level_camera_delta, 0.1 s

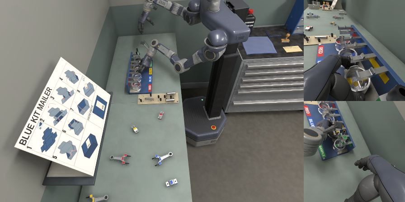R -113 832 1476, 22 97 14, -81 26 -53, 96, tips 15 -12 123, 21 106 124, 4 106 125, -13 107 122, -28 104 102. L -205 1030 1211, -67 74 3, 5 0 100, 61, tips 15 -9 125, 24 -86 126, 7 -86 125, -10 -43 56, -22 -42 51. Base. Camera 1074, -7 77 64, 100 9 0

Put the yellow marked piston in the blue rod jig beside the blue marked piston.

R500500500 L500500500500500500486t501478497i499512499m500512498r500501500l501500500 B500500500
